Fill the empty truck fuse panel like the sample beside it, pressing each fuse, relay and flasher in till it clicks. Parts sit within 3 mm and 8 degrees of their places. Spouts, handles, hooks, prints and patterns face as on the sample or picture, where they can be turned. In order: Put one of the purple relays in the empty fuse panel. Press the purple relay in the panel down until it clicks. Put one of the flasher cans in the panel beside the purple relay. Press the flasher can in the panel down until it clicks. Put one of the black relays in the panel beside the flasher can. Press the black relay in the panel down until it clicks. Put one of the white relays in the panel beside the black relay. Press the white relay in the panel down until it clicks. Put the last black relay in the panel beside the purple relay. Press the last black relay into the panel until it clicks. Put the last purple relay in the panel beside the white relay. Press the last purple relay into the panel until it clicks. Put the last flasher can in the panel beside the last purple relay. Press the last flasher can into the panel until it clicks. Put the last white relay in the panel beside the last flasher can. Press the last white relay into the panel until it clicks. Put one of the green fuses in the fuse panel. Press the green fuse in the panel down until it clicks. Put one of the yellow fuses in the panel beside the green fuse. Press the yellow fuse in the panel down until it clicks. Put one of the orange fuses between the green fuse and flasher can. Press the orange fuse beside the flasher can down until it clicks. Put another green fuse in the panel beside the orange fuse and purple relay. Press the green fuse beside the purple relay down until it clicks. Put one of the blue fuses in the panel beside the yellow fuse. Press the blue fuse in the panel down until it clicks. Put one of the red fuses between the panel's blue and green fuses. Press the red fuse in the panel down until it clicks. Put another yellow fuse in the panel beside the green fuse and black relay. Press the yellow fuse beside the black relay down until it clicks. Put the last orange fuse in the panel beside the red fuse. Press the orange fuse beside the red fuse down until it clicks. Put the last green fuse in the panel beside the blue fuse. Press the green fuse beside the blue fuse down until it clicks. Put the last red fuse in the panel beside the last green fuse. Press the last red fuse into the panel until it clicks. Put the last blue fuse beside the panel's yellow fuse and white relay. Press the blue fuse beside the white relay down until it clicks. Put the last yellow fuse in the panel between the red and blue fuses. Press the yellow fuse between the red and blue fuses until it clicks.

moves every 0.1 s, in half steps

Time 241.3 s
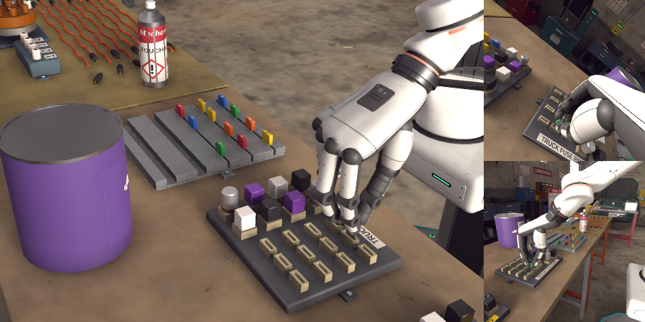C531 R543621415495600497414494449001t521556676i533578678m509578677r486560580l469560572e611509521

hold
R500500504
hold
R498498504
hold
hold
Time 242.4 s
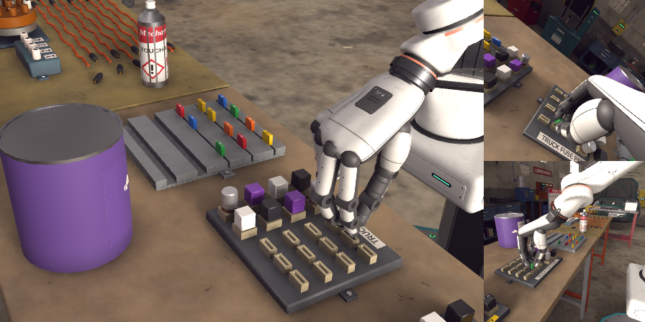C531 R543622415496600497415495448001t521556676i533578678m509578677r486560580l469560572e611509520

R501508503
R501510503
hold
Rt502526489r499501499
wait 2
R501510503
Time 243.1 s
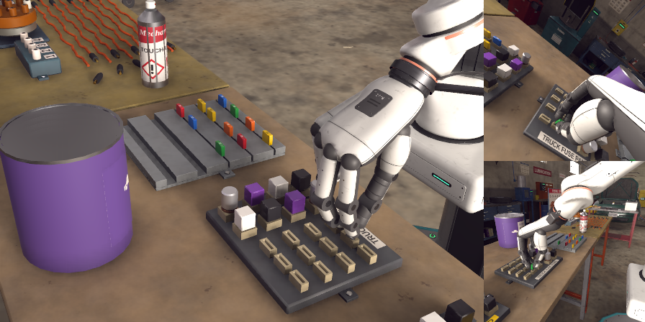C531 R543623415496600497415495448001t521556676i533578678m509578677r485561579l469560572e611509520

R501516503t502520493i498489496m499491496
Rt501507498i499496499m500497499
R501510503t500499500i500501500m500501500
R501508503t500499500i500501500m500501500
R500504504t500498500i500502500m500502500
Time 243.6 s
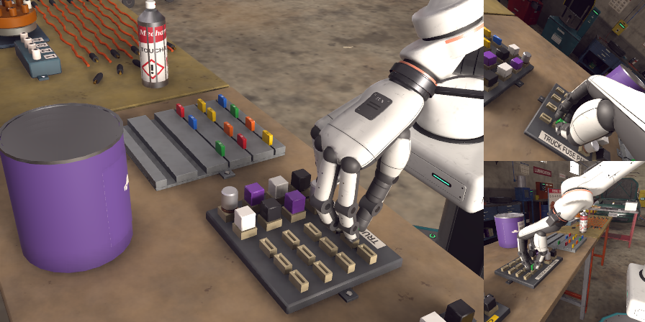C531 R543624415496600497415495448004t521554676i534579678m508580678r485561579l469560572e611509519

R501496503t500498500i500502500m500502500
R501492503t500497500i500504500m500503500
R501480503
R501472503502502501500t501502500i500496500m500497500r501496514l501496512
R503470504502504501500t501504500
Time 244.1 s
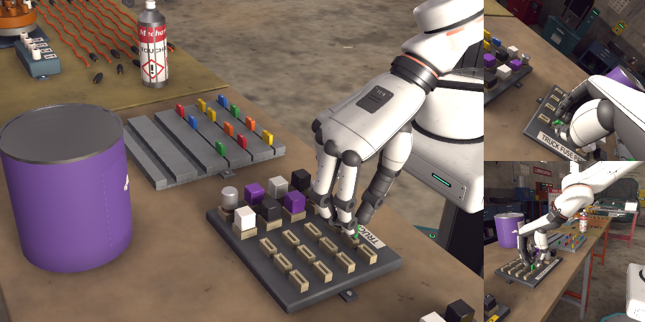C531 R543621416495600497414495449010t521551676i534582678m508582678r486559583l469558575e611509521

R504478505502506501500t501504500i500494499m500495500r500498511
Rt500504500i500494499m500495500
Rt500503500i500495500m500495500
R499502502t500503500
R499508502i499500500m501500500
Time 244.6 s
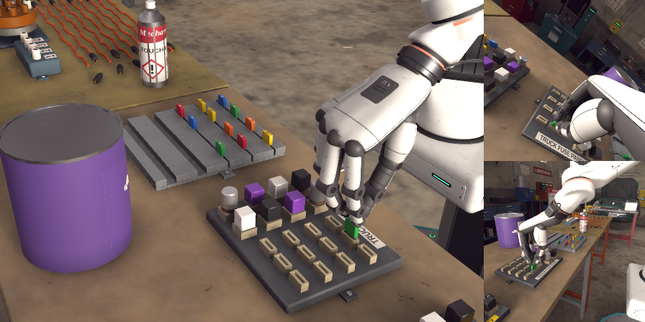C531 R544619416495600498413495451000t522557676i534574678m508574678r486557594l469556584e612509522

R499520502t500506498i499497498m500497498r500500499l501500499
R499528502t501515494i498492497m499492496r500500496l501501497
R499534502t502518494i498491497m499493498r500500496l501501496
R498536504t502516494r500500496l501501496
R501534507t503526489i497489495m500492497r500500496l501501497
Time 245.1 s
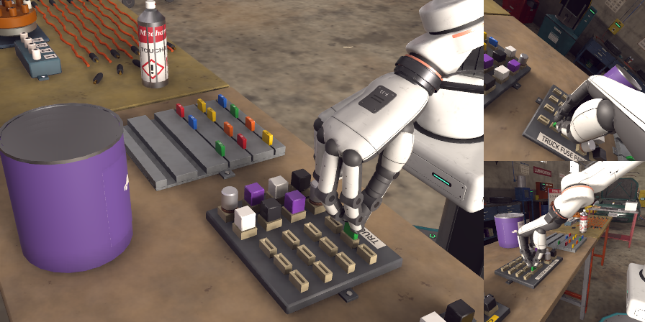C531 R543622415494600497413494451000t521558676i533570677m508569674r486557589l470557580e611509520

Rr500501496l501501497
Rr500501496l500501497
Rr500501496l500501497
R501530507r500501496l500501497
R503514506r500501496l500501497
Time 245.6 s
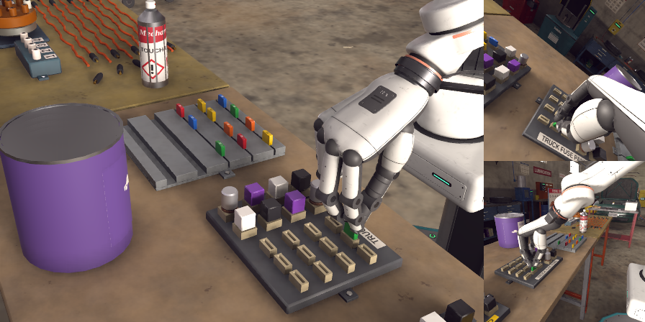C531 R543622415494600498413493450000t521559676i533571677m509569674r486558583l470559575e611509520

R503496506t503525490
R500478509t502516493i499495497m499498499r500500502l501499501
R494464515t501500499i501507501m500508501r500499508l501497504
R476460546t500489501i501510501m500512502r500499507l500498507
R455466580t499487502i501510501m501513503l500499505
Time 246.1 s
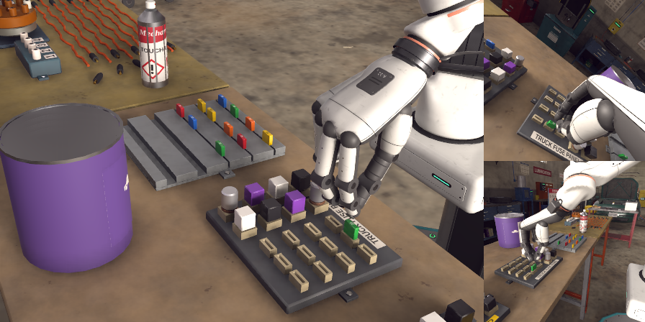C531 R541616420495600498413495451000t522558675i534577678m509577676r486557588l470556578e614509526

R441480604i500508501r499500503l500499503
R436490613i500504500r499500503l500500502
R433498618t500499500r500500503l500500502
R436500613502502501500r500500503l501500502
R437500611r500500503l501500502
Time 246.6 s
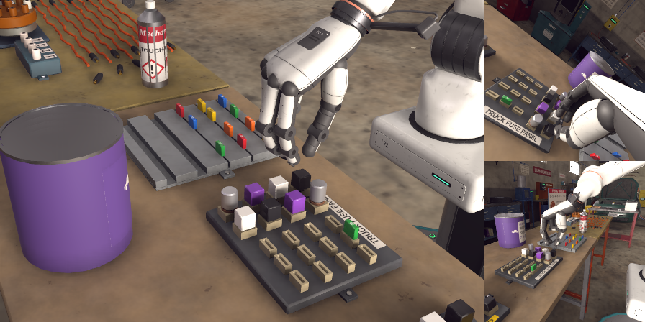C531 R524613449496600497413495451015t521548676i534585678m509585678r486557592l469556582e624510536

R438498610l501500502
R440500606
R440500604l500499501
R441500603
R438500610
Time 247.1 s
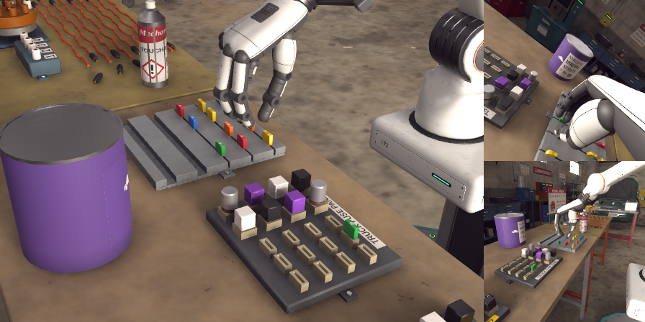C531 R508613477496600497413495451016t521548676i534585678m509585678r486557594l470555585e627510531

R438504610
R438510610
R443520599
R455534580504502502500
R469540554
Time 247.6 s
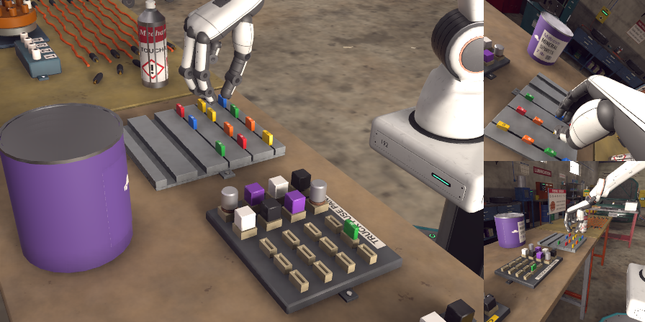C531 R492617505496600497413495452016t521548676i534585678m509585678r486557594l469555585e615509526

R486538527
R496530507
hold
hold
hold
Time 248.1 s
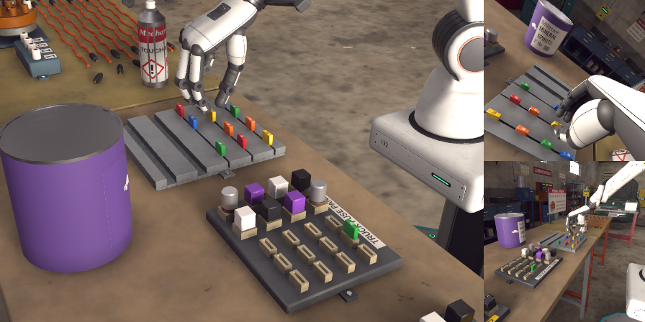C531 R490623508495600498412495452016t521548676i534585678m509585678r486557594l469555585e610509527

hold
hold
hold
R501500498
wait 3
R502506501
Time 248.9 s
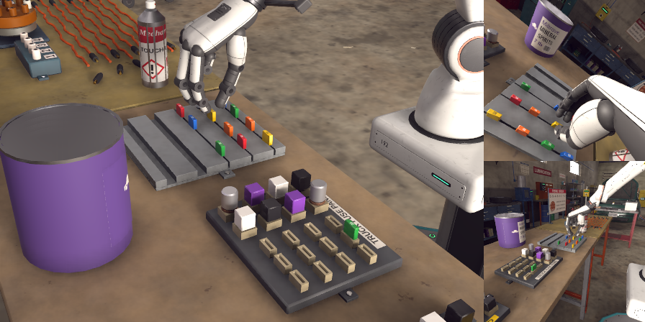C531 R490623508495600498412495452016t521548676i534585678m509585678r486557594l469555585e610509527

R503512499500498500500
R503516499
R502514501t500502500i500498500m500497500
R501512503t500505500i500495500m500494500
R499508502
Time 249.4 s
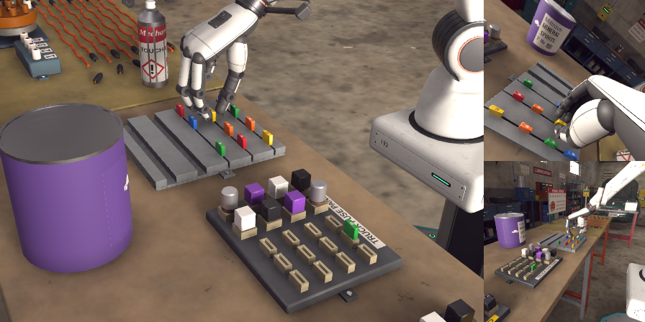C531 R491627508495600498413495451011t521550677i534583678m509582678r486557594l469555585e608509527

R500502500t500504500i500495500m500494500
Rt500504500i500495500m500494500
Rt500499500i500495500m500499500
Rt501506498i499498499m499497498r500500499
Rt502517494i498494497m499492495r500500496l501501497
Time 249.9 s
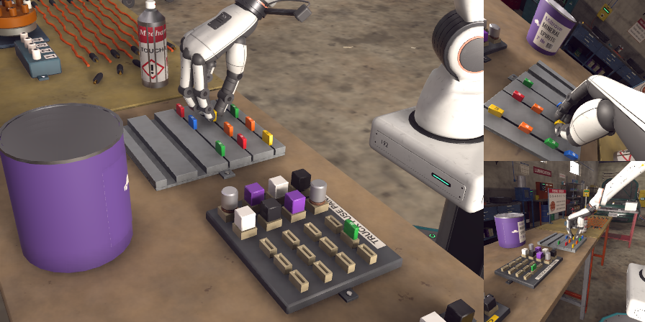C531 R491627508495600498413495451004t521552677i534577678m509577678r486557594l469555585e608509527

Rt503527490i497490496m499487494l501501496
Rt503528489i497487495m499487493r500500496l501501496
R502496501r500500496l501501496
R502482501m498487493r500500496
R504464497r500501496l500501497
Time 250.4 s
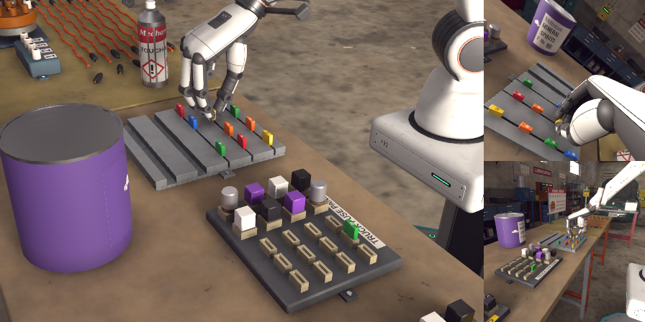C531 R491626508495600498413495451001t521555676i534578678m509576678r486557587l470557579e609509527

R511442483r500501496l500501497
R521428464
R539440435m500487494r500501496l500501497
R553464408499498497500
R560486396i497486494r499501497l500501497
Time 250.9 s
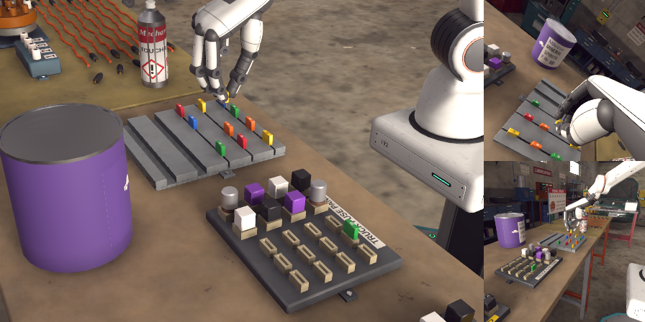C531 R498611494495600498413495451001t521555676i534578678m509576678r486559581l469559574e623509527

R560496394498498499500
R562500390r499502499
R561500392
R561500392496498498500
R562498390
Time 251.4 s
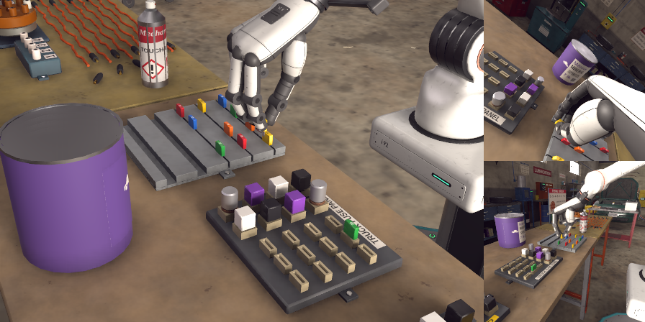C531 R515611465495600499414495450001t521555676i534577678m509576678r485560580l469559572e628510534

R560500394496498498500
R562500390
R562500390496498498500
R561500392
R563502393
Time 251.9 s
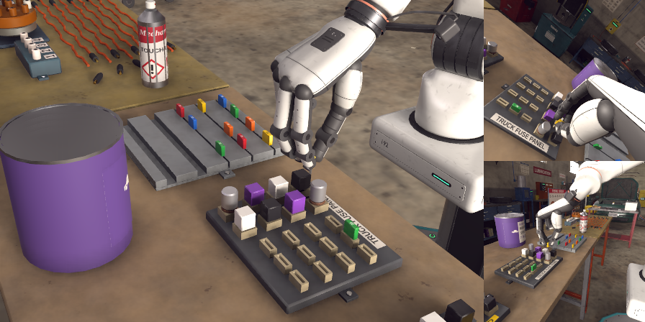C531 R531611436494600498414494449001t521555676i534577678m509576678r485560580l469559572e620510534

R562502395496498498500
R558508399
R555516405
R542530425
R528538451
